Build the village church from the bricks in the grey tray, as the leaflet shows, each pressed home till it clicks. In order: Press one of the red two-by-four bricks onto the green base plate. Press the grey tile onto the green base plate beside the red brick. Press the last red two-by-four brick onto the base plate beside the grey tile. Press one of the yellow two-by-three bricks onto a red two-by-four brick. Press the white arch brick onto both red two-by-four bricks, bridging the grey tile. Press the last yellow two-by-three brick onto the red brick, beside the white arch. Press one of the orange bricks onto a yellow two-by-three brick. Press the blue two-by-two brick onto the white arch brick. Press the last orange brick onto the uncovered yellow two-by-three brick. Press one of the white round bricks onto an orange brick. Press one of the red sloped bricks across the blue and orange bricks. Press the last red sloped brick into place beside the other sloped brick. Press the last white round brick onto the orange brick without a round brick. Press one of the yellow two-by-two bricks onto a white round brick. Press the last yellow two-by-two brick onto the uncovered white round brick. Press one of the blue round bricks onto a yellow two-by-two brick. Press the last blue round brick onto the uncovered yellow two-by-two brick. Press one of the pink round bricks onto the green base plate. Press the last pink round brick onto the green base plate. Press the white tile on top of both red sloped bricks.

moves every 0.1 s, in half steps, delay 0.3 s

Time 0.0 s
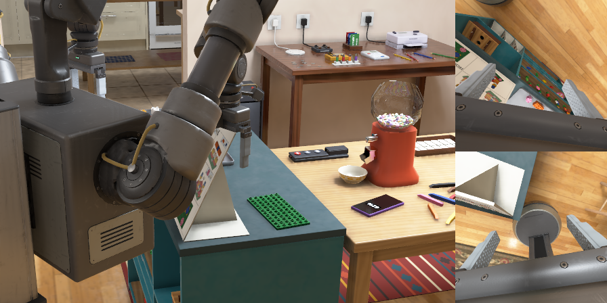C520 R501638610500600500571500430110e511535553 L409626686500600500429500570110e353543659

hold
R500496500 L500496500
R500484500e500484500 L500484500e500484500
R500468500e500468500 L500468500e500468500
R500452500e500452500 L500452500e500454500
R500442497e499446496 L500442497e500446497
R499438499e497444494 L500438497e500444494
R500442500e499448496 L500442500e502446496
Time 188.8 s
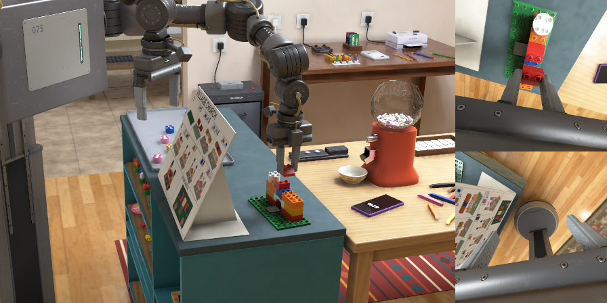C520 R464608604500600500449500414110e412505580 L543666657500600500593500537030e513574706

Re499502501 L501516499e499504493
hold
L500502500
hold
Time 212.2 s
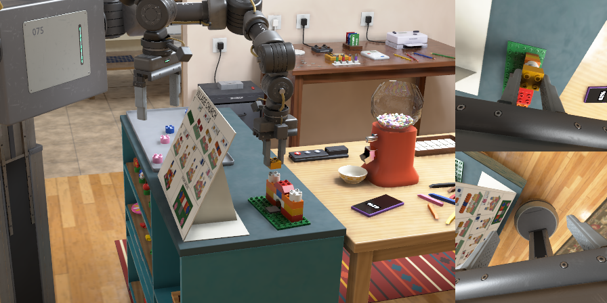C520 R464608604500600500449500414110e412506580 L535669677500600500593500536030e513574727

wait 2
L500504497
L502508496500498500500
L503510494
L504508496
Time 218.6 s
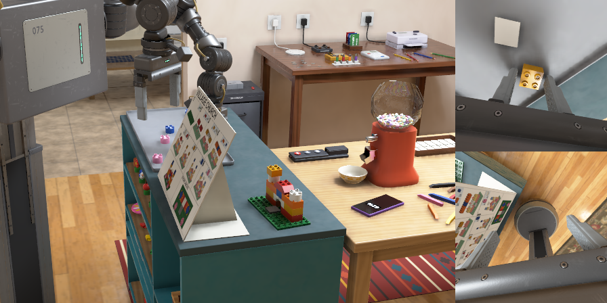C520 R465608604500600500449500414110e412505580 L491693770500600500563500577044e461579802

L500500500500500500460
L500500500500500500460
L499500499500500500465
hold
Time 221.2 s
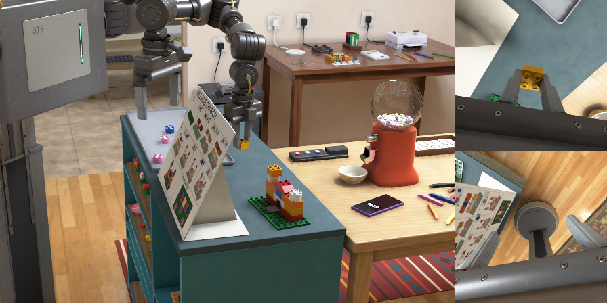C520 R464608604500600500449500414110e412505580 L516669713500600500580500560030e500577766

L551474386500514500500e542470387
L550476387500514500500e533468381
L553476387500514500500e526470376
L553476387499514499500
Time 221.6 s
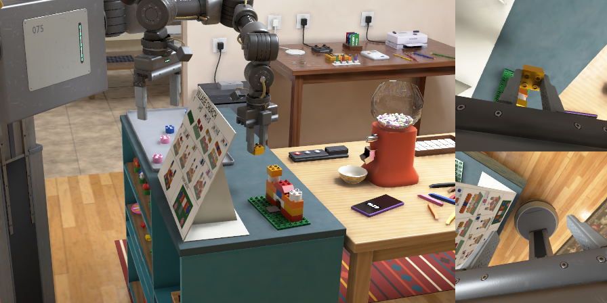C520 R464608604500600500449500414110e412505580 L526665692500600500585500553030e510572745

L551478388499514499500
L548482397499512499500
L544488406500512500500
L536496419501510499500
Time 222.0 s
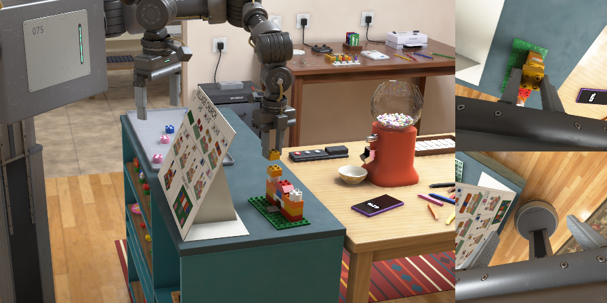C520 R464608604500600500449500414110e412505580 L536660671500600500589500545030e514568723

L530504430500508497500
L526512443499506499500
L522518457499506499500
L515524469
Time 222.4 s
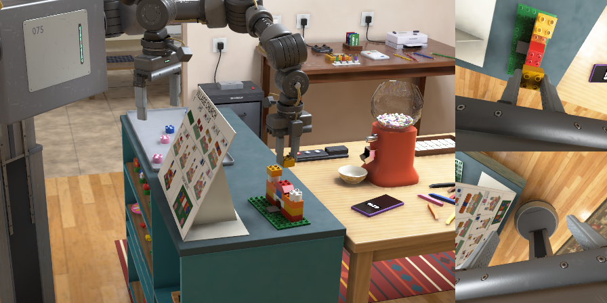C520 R464608604500600500449500414110e412505580 L543659655500600500592500539030e513569703

L511526479
L506530486
L503534492
L500534497500502500500
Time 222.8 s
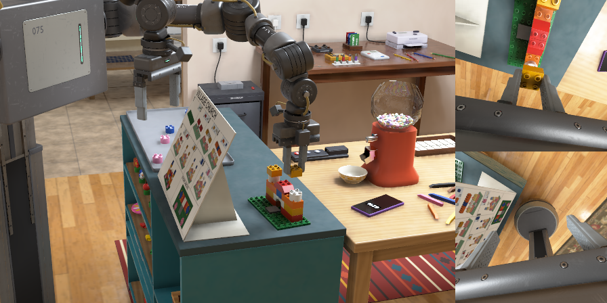C520 R464608604500600500449500414110e412505580 L546663648500600500593500536030e511572694

L500526500
L500516500
L500506500
hold
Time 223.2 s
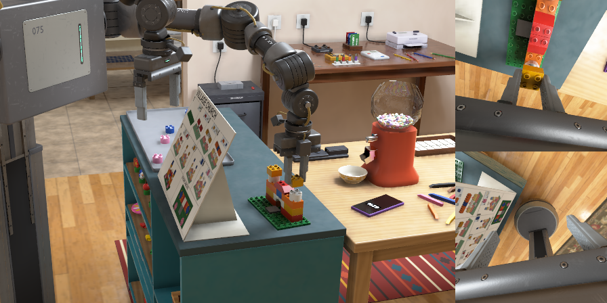C520 R464608604500600500449500414110e412505580 L547669647500600500593500536030e511577691

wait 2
L501504499500498500500
L503510497
L503512494
L503508494
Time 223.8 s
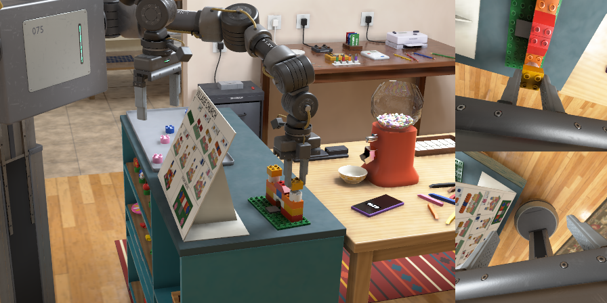C520 R464608604500600500449500414110e412505580 L547670647500600500593500536030e511577691

L502506496
L500506497
L500512500
L500516500
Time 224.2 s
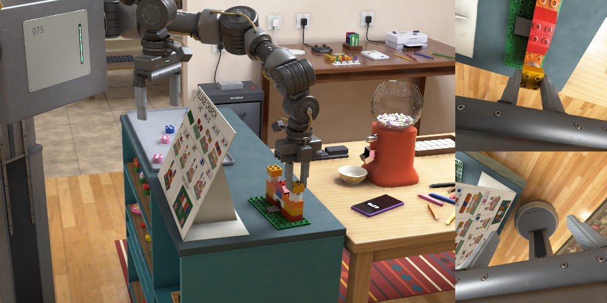C520 R464608604500600500449500414110e412505580 L547672646500600500593500537030e510579689

L500520500
L500524500
L500522500
hold
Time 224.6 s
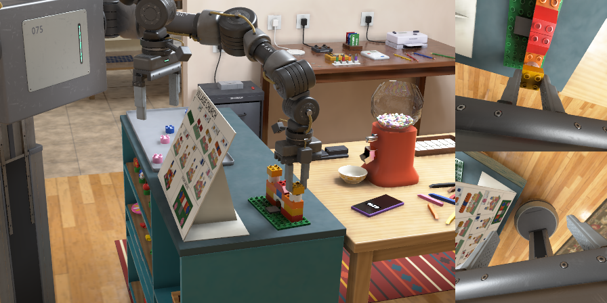C520 R464608604500600500449500414110e412505580 L547673646501600500593500536030e510580689

hold
hold
L499510501
L499502501501498501514
L500500500
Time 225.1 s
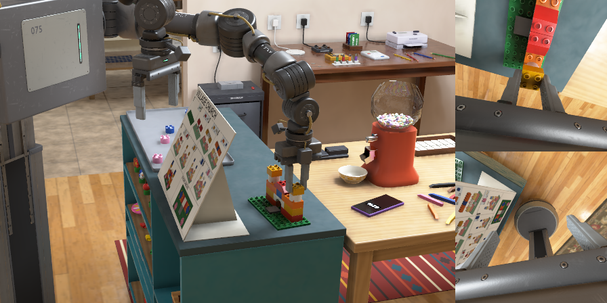C520 R464608604500600500449500414110e412505580 L547673646500600500593500536030e510580688

hold
hold
L499494501
L499478501
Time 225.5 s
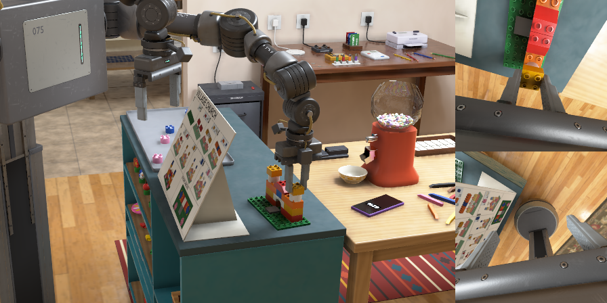C520 R465608604500600500449500414110e412505580 L547673646500600500593500537045e510580688

L500462503
L498456507
L491460520
L482470539
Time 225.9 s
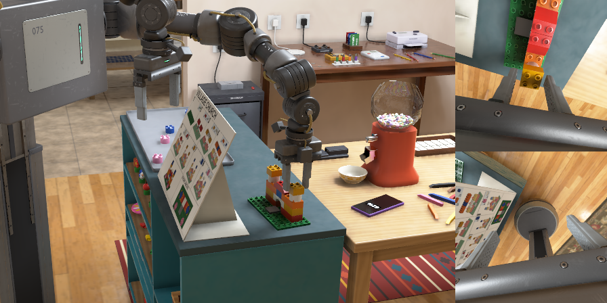C520 R465608604500600500449500414110e412505580 L547670646500600500593500537044e510578689

L471480560500498500500
L464492584e518480612
L455498601500496500500e512484623
L450506613e505494630
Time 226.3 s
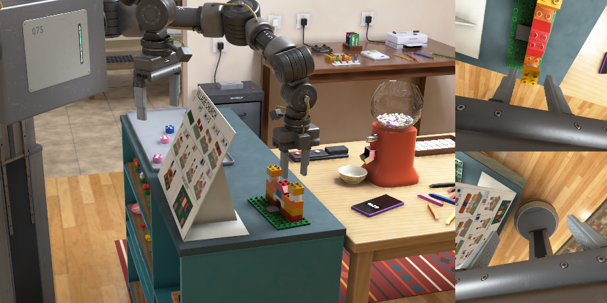C520 R464608603500600500449500414110e412505580 L545664652500600501593500538044e512573699

L447510613499496501500e496502630
L449516614e489506628
L449514614500496503500e482502621
L447514616501496501500
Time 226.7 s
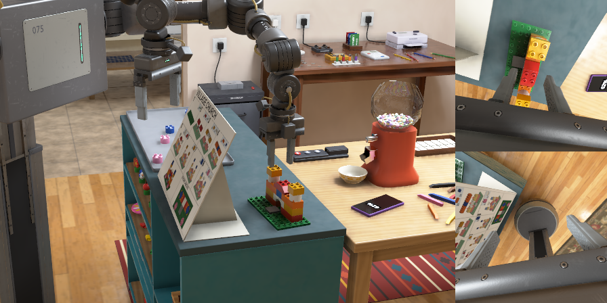C520 R464608604500600500449500414110e412505580 L536664672501600500592499539044e514571723

L446516614
L447516613500496500500
L449516614
L449514614500496500500
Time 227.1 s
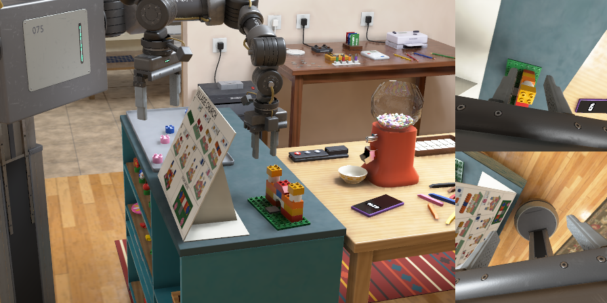C520 R465608604500600500449500414110e412505579 L526667693500600500591500542044e510572746

L447514616501496501500
L446514612501496501500
L444514613501496501500
L443514614500496500500
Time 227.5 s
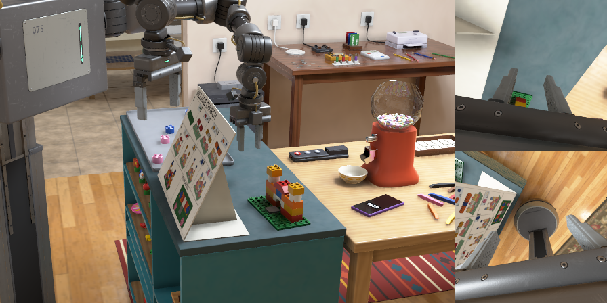C520 R464608604500600500449500414110e412505579 L517670715500600500590500544044e500575767

L443512614500496500500
L440512611500496500500
L440512611
L439512610500496500500e385512576
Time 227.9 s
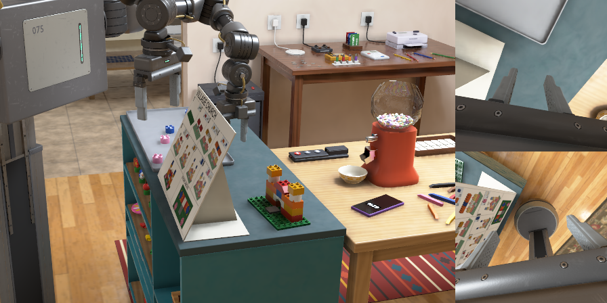C520 R465608604500600500449500414110e412505579 L507673736500600500589500546044e484578786

L439510610e376516570
L436510607500496500500
L433510607500496500500e381498549
L430510607501496501500e386488539
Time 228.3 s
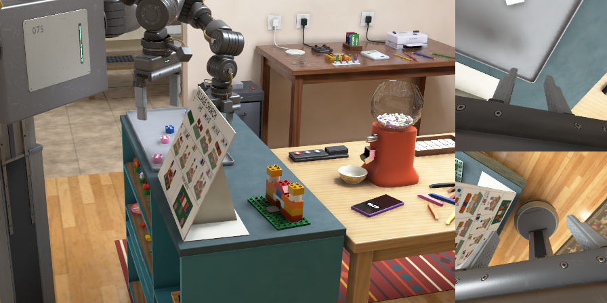C520 R464608604500600500449500414110e412505580 L496675756500600500588500548044e463580801

L430508607501496501500e384488532
L429506603500496500500e380494525
L425506601500496500500e382494518
L423504600501496499500e386488511
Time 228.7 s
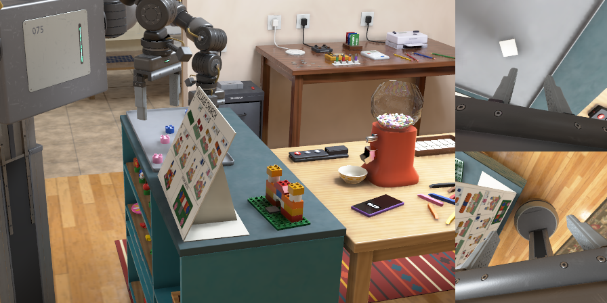C520 R464608604500600500449500414110e412505580 L483677777500600500587500550044e441579809

L422504598501496499500e391488504
L422506595e405488499
L428508590500496500500e421490495
L437512579e439492497
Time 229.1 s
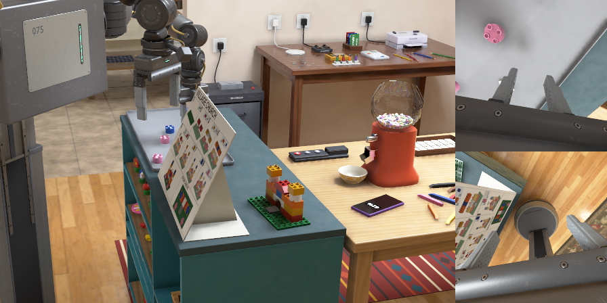C520 R464608604500600500449500414110e412505580 L469678795500600500585500552044e419577812

L447514566e453498497
L460518548500498500500e469506496
L472518535
L482518522
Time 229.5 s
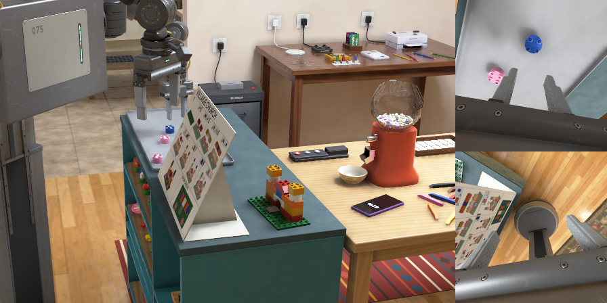C520 R464608604500600500449500414110e412505580 L457680811500600500585500553044e407576811

L488518514
hold
L499506501
hold
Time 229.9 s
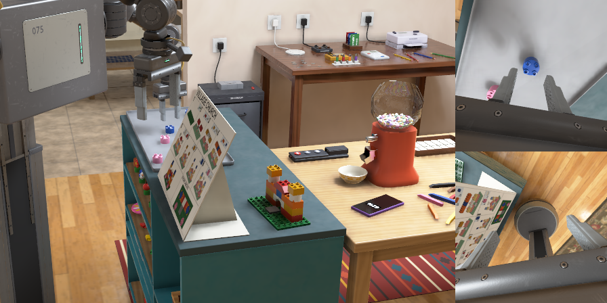C520 R464608604500600500449500414110e412505580 L453683816500600499584500554044e404577810

hold
hold
L501510499
L501522499
L500534497
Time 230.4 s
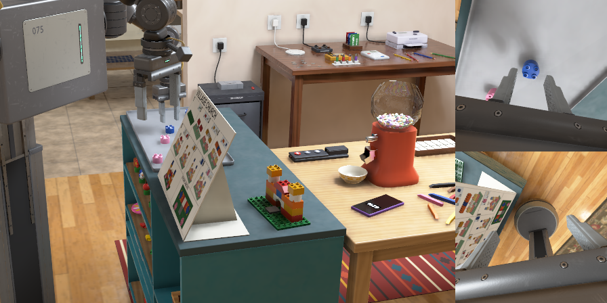C520 R464608604500600500449500414110e412505580 L453684816500600500584500554044e404578810

L499538499
L499534499
L500526500
L500514500
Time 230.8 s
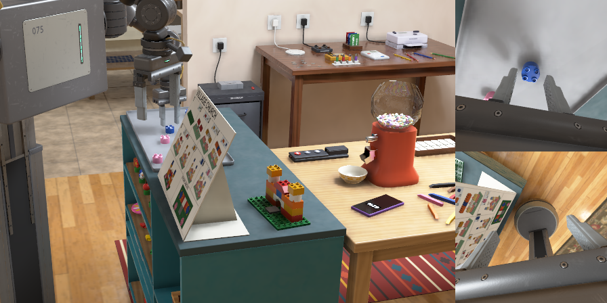C520 R464608604500600500449500414110e412505580 L453689816500600500584500554044e405581810

hold
hold
L500500500500500500460
L500500500500500500460
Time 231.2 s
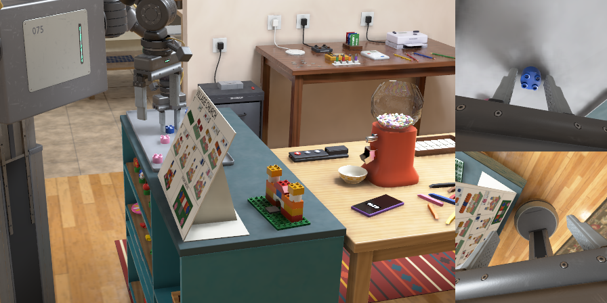C520 R464608604500600500449500414110e412505580 L453693816500600500584500554044e406584810

L500500500500500500460
L500498500500500500468
hold
hold
hold
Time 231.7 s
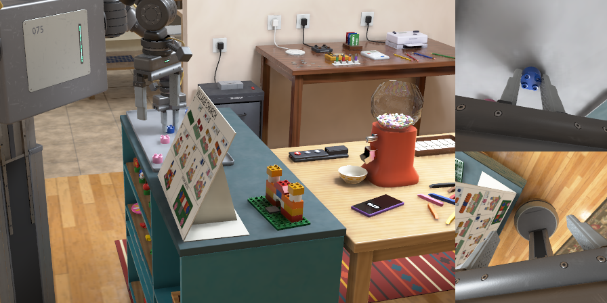C520 R464608604500600500449500414110e412505580 L453693816500600500584500554030e406584810

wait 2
L499480499
L500462497
L503450492
L509452483e492476500
L522458465
L533462447500502500500
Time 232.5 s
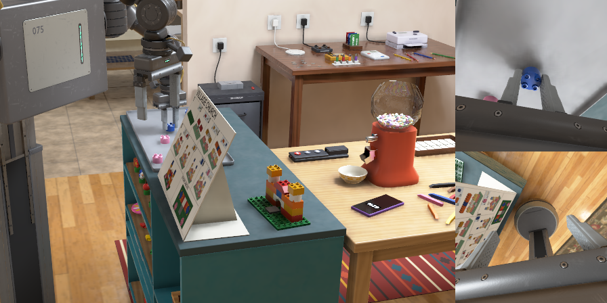C520 R465608604500600500449500414110e412505580 L453689816500600500584500554030e405580811

L546468424500504500500
L557470405500504500500
L563474394500504500500e573504505
L563476391500504500500e589506501
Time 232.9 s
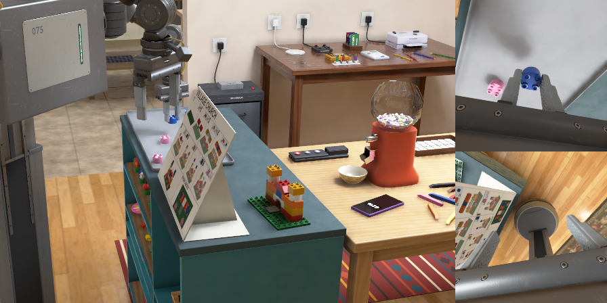C520 R464608604500600500449500414110e412505580 L457681809500600500584500554030e408576811

L564480393500506500500e598508499
L564482393e612504493
L565482392499504501500e619508487
L565480392500504500500e629500477
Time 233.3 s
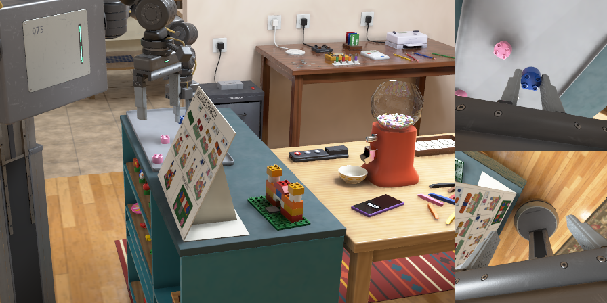C520 R464608604500600500449500414110e412505580 L469676789500600501586499552030e423577812

L565480392500506500500e634492470
L564480390
L564482390499504501500
L563482391500504500500
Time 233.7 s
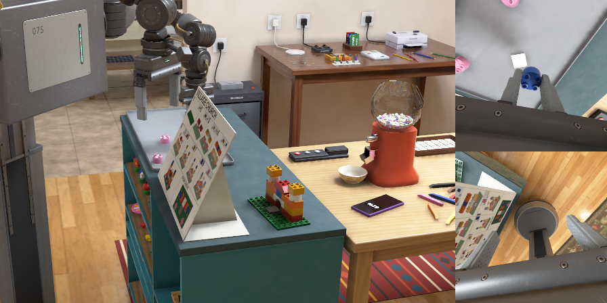C520 R464608604500600500449500414110e412505580 L481672769500600501587499549030e446577808

L563482391500506500500
L564480390500506500500
L565480392
L565480392500504500500e605494410
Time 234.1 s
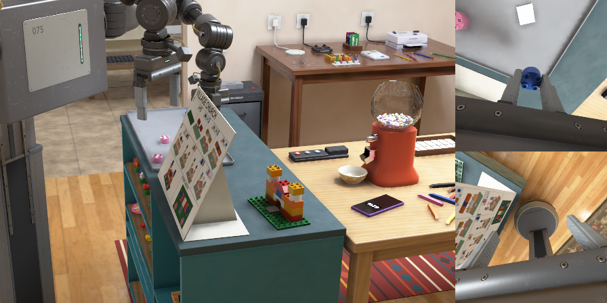C520 R464608604500600500449500414110e412505580 L492669749500600501589500546030e470578797

L564482390499504499500e598486405
Re499500499 L564480390499506499500e589472399
Re499502499 L564480390e581462393
L564478390500504500500e573456390
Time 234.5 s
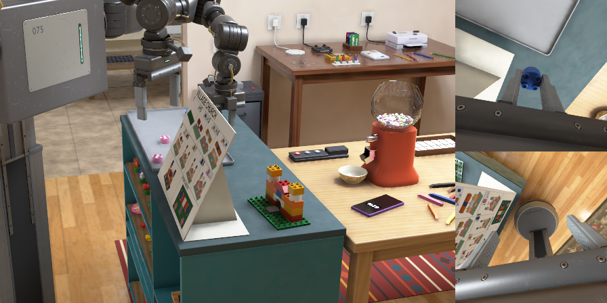C520 R465608604500600500449500414110e412505580 L504665729500600501590500544030e490577780

L564480393500504500500e563462389
L563482394500506500500e553468387
L561484399e543468394
L555488407499504499500e533474401
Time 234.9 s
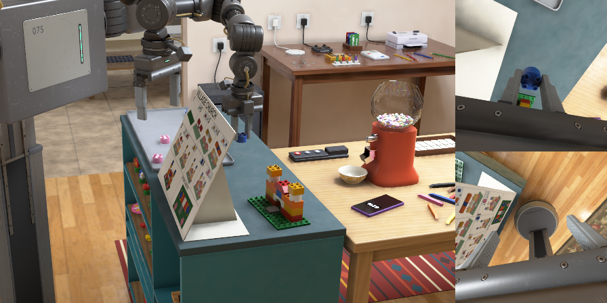C520 R464608604500600500449500414110e412506580 L516662708500600500591500541030e504570760

L548490419
L540494429499504499500
L533500444
L527506456
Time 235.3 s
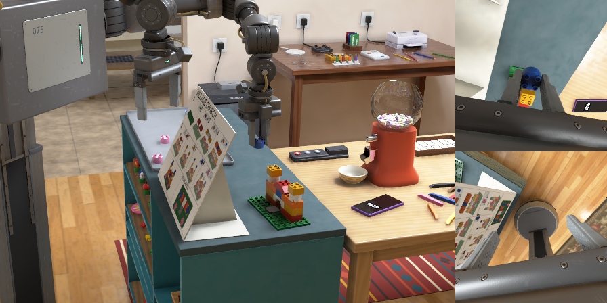C520 R465608604500600500449500414110e412506580 L527659690500600500592500539030e510565741

L519510468
L513512476
L508516485500502500500
L504520493
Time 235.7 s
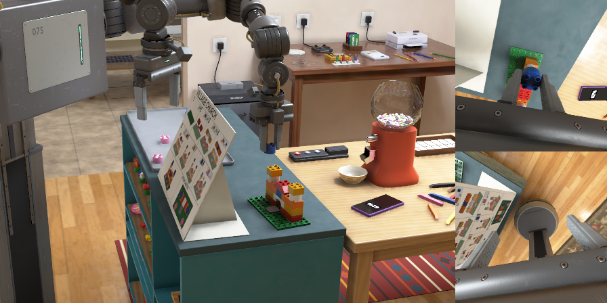C520 R464608604500600500449500414110e412506580 L533659680500600500593500537030e513566731

L501524499
L500524500
L500516500
hold
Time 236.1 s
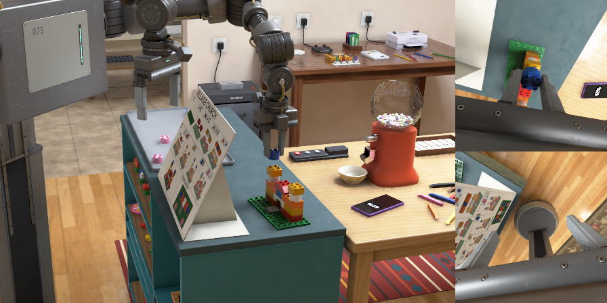C520 R464608604500600500449500414110e412506580 L535663677500600500593500536030e513569728

hold
hold
L500504497501498499500
L500508494
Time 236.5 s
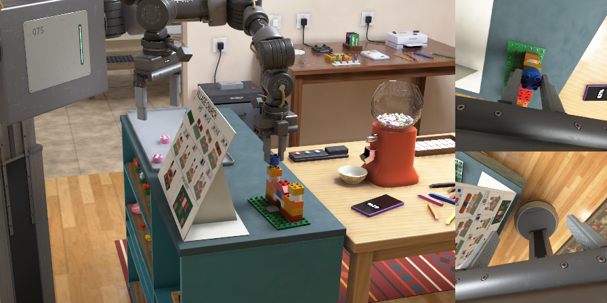C520 R464608604500600500449500414110e412506580 L535665677500600500593500536030e513570728

L500510494
L502508496
L503506497
L503506497
L501510499
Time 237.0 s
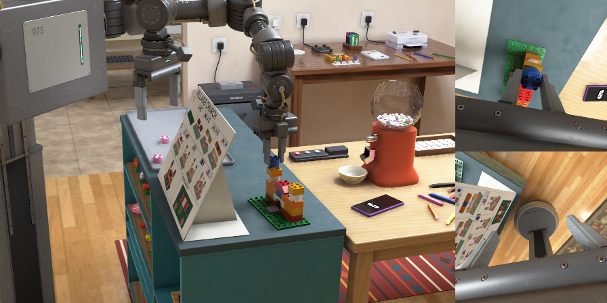C520 R464608604500600500449500414110e412506580 L535667676500600501593499537030e514571726

L500514500
L499520501
L499524501
L499522501
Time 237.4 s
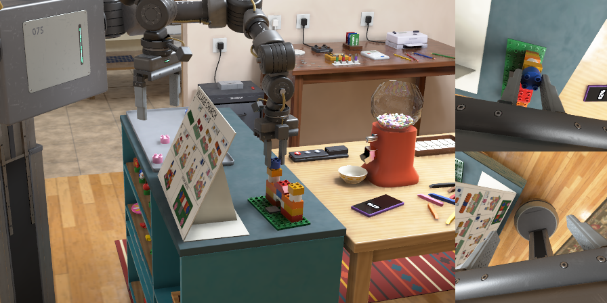C520 R464608604500600500449500414110e412506580 L535668676500600501593499537030e514572726

hold
hold
hold
L499510501
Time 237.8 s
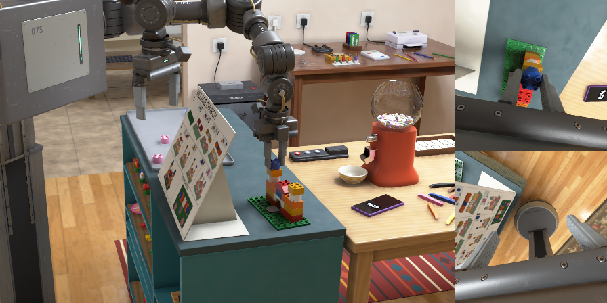C520 R464608604500600500449500414110e412506580 L535668676501600500593499537030e514572726

L499502501500500503514
L499500501
hold
hold
L497494500
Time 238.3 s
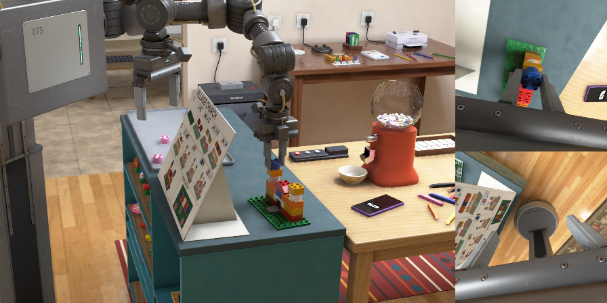C520 R465608604500600500449500414110e412506580 L535669676500600500593500537043e514572726

L499478499
L500462500
L498454507e497468511
L492460521500504500503e495470521
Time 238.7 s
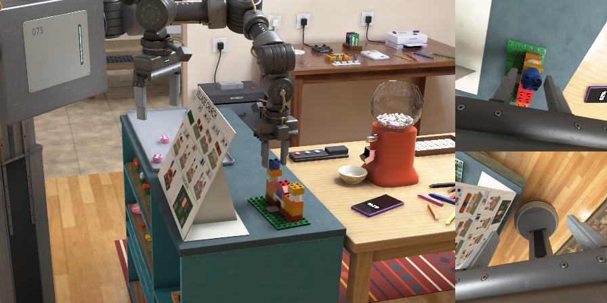C520 R464608604500600500449500414110e412506580 L535667676500600500593500537044e514572726

L483470543503510500500e492472541
L474484566503516500500
L466494590504520502500
L461502608504524502500
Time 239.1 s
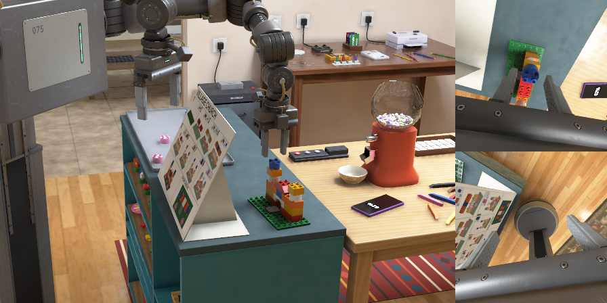C520 R464608603500600500449500414110e412505579 L534660679500600501594500535046e513566730

L457510618504528502500
L455514622504530502500
L454516620504528502500
L454518620504528502500e450510599
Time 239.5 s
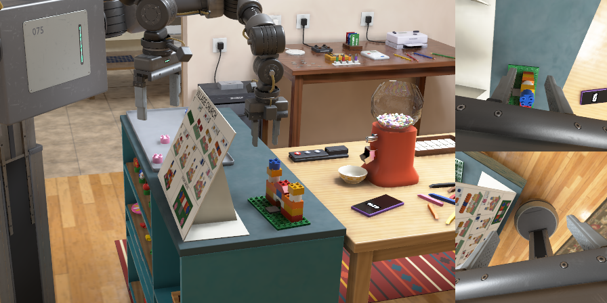C520 R465608604500600500449500414110e412506580 L527660698500600503598499521047e508566747

L454518620506528500500
L455518619506528500500
L457518620506528500500
L457518620506528500500
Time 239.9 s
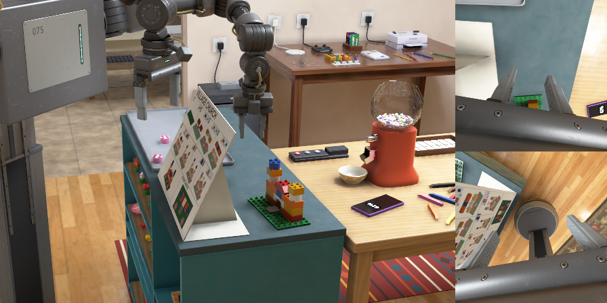C520 R465608604500600500449500414110e412505579 L519663720500600506600500502047e499568767

L455518622506528500500
L454518617504528499500
L454518617504528499500
L455516619504528499500e390532576
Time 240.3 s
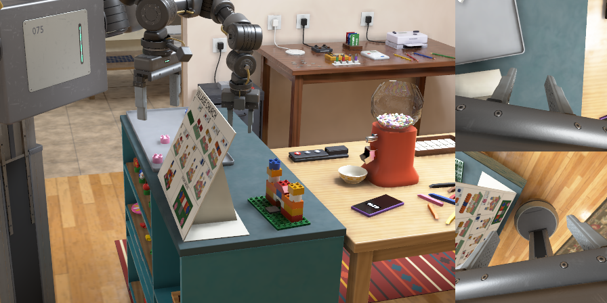C520 R464608604500600500449500414110e412505579 L511666743502600509599500484047e485574786

Re503500500 L457516620506528500500e391514565
L457516623506528497500e388504556
L457516620506528497500e387502549
L457516620506528497500e386506542
